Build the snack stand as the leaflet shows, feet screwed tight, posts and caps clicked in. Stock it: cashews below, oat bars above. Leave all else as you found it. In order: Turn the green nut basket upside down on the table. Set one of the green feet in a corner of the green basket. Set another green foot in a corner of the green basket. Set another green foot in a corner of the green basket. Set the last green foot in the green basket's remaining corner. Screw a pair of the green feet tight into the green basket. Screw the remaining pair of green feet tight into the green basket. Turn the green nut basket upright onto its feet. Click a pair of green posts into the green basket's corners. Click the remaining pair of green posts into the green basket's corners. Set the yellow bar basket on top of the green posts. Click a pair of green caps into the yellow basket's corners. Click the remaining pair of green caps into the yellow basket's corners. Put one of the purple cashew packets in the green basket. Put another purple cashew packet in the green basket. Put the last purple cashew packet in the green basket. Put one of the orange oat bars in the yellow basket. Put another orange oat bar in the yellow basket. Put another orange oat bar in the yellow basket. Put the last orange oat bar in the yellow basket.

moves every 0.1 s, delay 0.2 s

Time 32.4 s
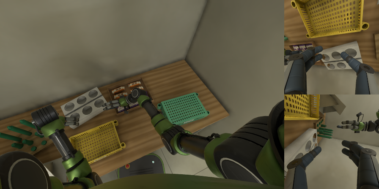C559 R441696336406506466504404473053t500464645i512534647m488534647e538655278 L398684306525594522404528490046t500532646i512469646m488469646e448659231

R502499499 L488499488509460479500
L486505489509455478500
L486508491509452478500
L487509494509451479500
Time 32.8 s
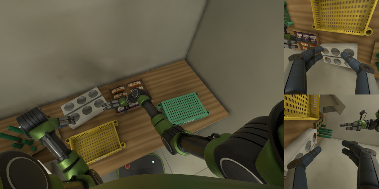C559 R441696336406506466504404473053t500464645i512534647m488534647e537655278 L394681303532586539420546463046t500532646i512469646m488469646e447660232

R501500500 L487509496509450480500
R502500500 L486508497508449481500
L485508498508449482500
L484508498507448483500
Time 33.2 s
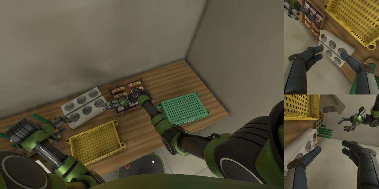C559 R441696336406506466504404473053t500464645i512534647m488534647e537655279 L390683303522574563462566436046t500532646i512469646m488469646e451659231

L482508499507448483500
R501499500 L481509498506448483500
L479509497506448483500
L478509496506448484500
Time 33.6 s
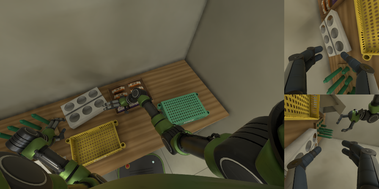C559 R441696336406506466504404473053t500464645i512534647m488534647e537655279 L383686303495567574515574435046t500532646i512469646m488469646e455659229

R502499500 L477509494506448483500
L475509493507448483500
R502500500499500500500 L473509491507448483500
L471509489507448482500
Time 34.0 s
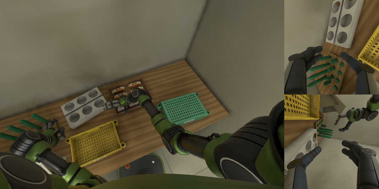C559 R441696337406506466504404473053t500464645i512534647m488534647e537655279 L375689302466565567559571462046t500532646i512469646m488469646e457658228

R501500500 L470509487507449481500
R501499500 L468510485507449480500
R501499500 L468511483507449480500
R502499500 L466511482508449479500
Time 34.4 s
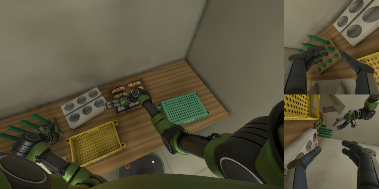C559 R442696337406505466504404474053t500464645i512534647m488534647e537654279 L365692298446570547581558508046t500532646i512469646m488469646e455659230

L465511480508450479500
L464512479509450478500
L463512479509451478500
R501500500 L461512479510451477500
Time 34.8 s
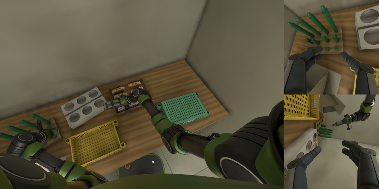C559 R442696337406505466504404474053t500464645i512534647m488534647e537654279 L354696292444580521574536557046t500532646i512469646m488469646e448660234

R501500500500501500500 L460512479510452476500
L458512481510452476500
L457512483510452476500
R502499499 L455512486510452476500
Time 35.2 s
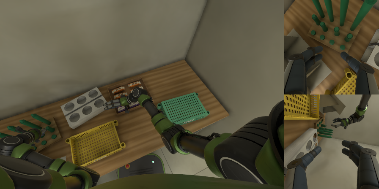C559 R442696337406505466504404474053t500464645i512534647m488534647e537654279 L341701285460592504539513591046t500532646i512469646m488469646e436659238

L454512489511452476500
L452511495511452477500
L449511501510451478500
L446510510509450479500
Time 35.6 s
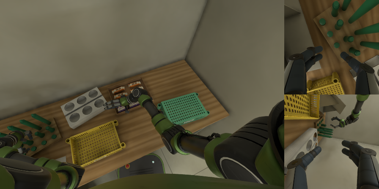C559 R442696337406505466504404474053t500464645i512534647m488534647e538655279 L327706280486599500488498599046t500532646i512469646m488469646e419656242

R501499500 L445510517508451481500
L452515520506459486500
L463521519504469491500
L479525513502481496500
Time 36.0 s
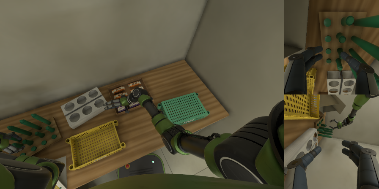C559 R443696337406505466504404474053t500464645i512534647m488534647e538654279 L310710283508599509437498578046t500532646i512469646m488469646e399648246

R502499499 L491525507
L499518502
hold
hold
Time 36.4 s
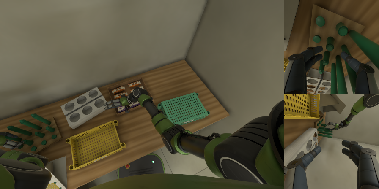C559 R443696337406505466504404474053t500464645i512534647m488534647e538654279 L303718288511598513422501562046t500532646i512469646m488469646e393643248

L502500499500500500500
hold
hold
L501499499
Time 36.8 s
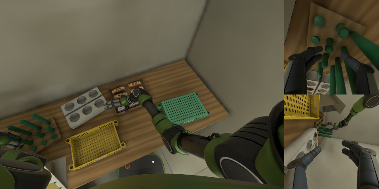C559 R443696337406505466504404474053t500464645i512534647m488534647e538654279 L303719288511598513422500562046t500532646i512469646m488469646e392643249

hold
R503499500
hold
hold
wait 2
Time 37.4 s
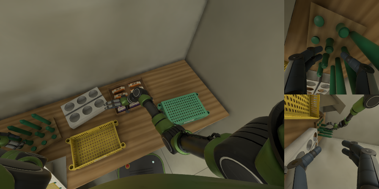C559 R443696338406505466504404474053t500464645i512534647m488534647e538654279 L303719288511598513422500562046t500532646i512469646m488469646e392643249

L503503499
L505508499
L506516499
L506521499501500501500t500495500i500504500m500504500
L504522499
L503518499t500495500i500504500m500505500
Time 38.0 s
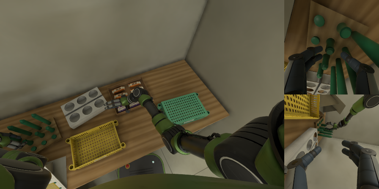C559 R443696338406505466504404474053t500464645i512534647m488534647e538654279 L304723288511598513422500562046t500532646i512469646m488469646e392643249

L501511499t500495500i500504500m500504500
Lt500495500i500504500m500504500
Lt500495500i500504500m500504500
Lt500495500i500504500m500504500
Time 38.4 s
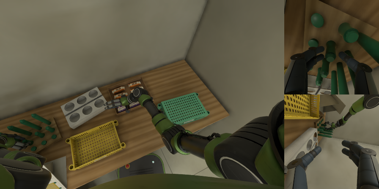C559 R443696338406505466504404474053t500464645i512534647m488534647e538654279 L305729288511598514422500562034t500525646i512474646m488475646e391642249

L502499499t500495500i500504500m500504500
Lt500495500i500504500m500504500
Lt500495500i500504500m500504500
Lt500500499i500504500m500499500
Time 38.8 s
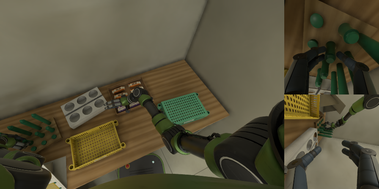C559 R443696338406505466504404474053t500464645i512534647m488534647e538654279 L304729288510598514422499562023t500519646i512479646m488479646e391642249

Lt500495498i500502499m500503499
L501497499t500486494i500509497m500510497
L501488500t500479491i500514495m500516495
L501477500t500484494i500512496m500513496
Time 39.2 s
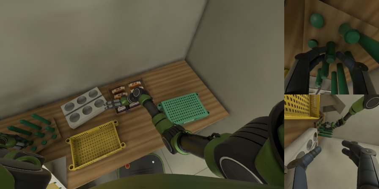C559 R443696338406505466504404474053t500464645i512534647m488534647e538654279 L305729288510598514422499562020t500517645i512481646m488480646e391642249

L501468499
L502466499t500485494i500513495m500514495
L502475499
L501485499t500484493i500514495m500515495
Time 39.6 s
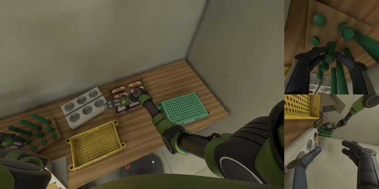C559 R443696338406505466504404474053t500464645i512534647m488534647e538654279 L305721288510598514422499562018t500516645i512481646m488480646e394644248

hold
hold
Lt500483493i500515495
Lm500516494
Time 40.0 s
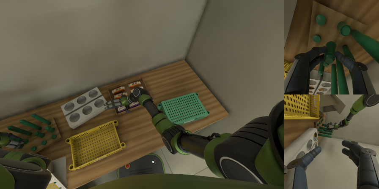C559 R443696338406505466504404474053t500464645i512534647m488534647e538654279 L304718288510598514422499562018t500516644i512481646m488480646e395645248

Lt500482492i500515494
Li500516494m500517494
L503498500
Lt500481492
Lt500481491
Lt500480491i500517493m500518493
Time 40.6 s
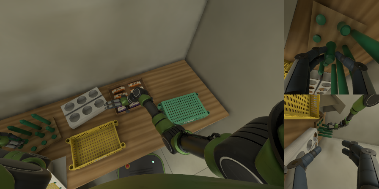C559 R443696338406505466504404474053t500464645i512534647m488534647e538654279 L305718288510598514422499562018t500516645i512481646m488480646e395645248

hold
hold
L501487499
L504476498500501501500
R500500499 L516466493503508508500
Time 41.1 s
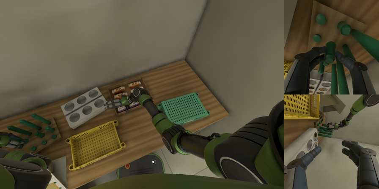C559 R443696338406505466504404474053t500464645i512534647m488534647e538654279 L305717288510598514422499562018t500516644i512481646m488480646e395645248

L532463489505517517500
R499500498500500501500 L548462490507526526500
R499499498 L558462496507533534500
R498499498 L560463508505536538500
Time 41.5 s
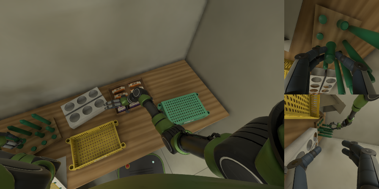C559 R443697338406505466504404474053t500464645i512534647m488534647e538654279 L312706286498598517432486572018t500516644i512481646m488481646e410653244

R496500499 L558464520502537540500
R495501499 L553464531500537541500
R494501498499500501500 L549465538499537542500
R493501498 L546467542498537543500
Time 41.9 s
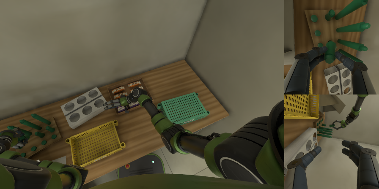C559 R441697338406505466505404474053t500464645i512534647m488534647e536654280 L329695291466590527477464590018t500516644i512481646m488481646e434659238

R493501497499501501500 L543468545498537543500
R493501497 L540470546498536543500
R492501497500501501500 L538472546499536543500
R491501497 L535475545500536543500
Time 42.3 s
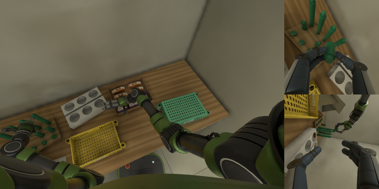C559 R438697337406503467505403475053t500464645i512534647m488534647e536654280 L342684306442569543531470590018t500516644i512481646m488481646e448660234

R491501497500500501500 L533478543500536543500
R491501498500501501500 L531481540502536543500
R491501498 L530484538503536542500
R491501497500501501500 L529487534505536542500
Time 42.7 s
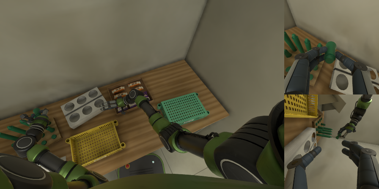C559 R435698336406502467506403475053t500464645i512534647m488534647e534653281 L352677321438541567572496569018t500516644i512481646m488481646e451659232

R491501497 L529490530507536542500
R491501497499500501500 L528494525509536542500
R491501497499500501500 L528497521510536542500
R492501497 L528501517512536541500
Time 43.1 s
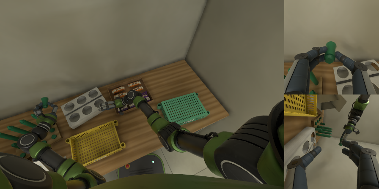C559 R432698336405501468507403475053t500464645i512534647m488534647e533653282 L361673332457511590587531538018t500516644i512481646m488481646e446660234

R492501498500501501500 L529505512513536541500
R493500498 L530509507515537540500
R494500498500501501500 L532513502516537539500
R495500497500500501500 L534518497518536539500
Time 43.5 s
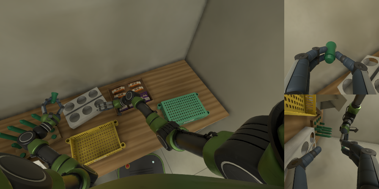C559 R429699335405500468508403476053t500464645i512534647m488534647e531652282 L371674337496487599574566511018t500516644i512481646m488481646e436659240

R495500498 L536522493519536538500
R496500498500500501500 L539527489520536538500t500481492i500518493m500519493
R497500498 L542532486520536538500
R498500498 L546537483520536539500
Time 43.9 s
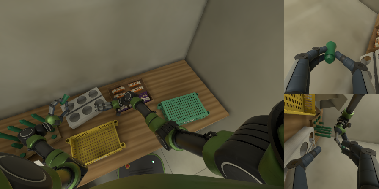C559 R427699335405499469509403476053t500464645i512534647m488534647e530652283 L383680336542476587543590503018t500516644i512481646m488481646e425657246

L547540481520534539500
L545539481517531535500
R500499499 L539534483514525529500
L527523488509517519500
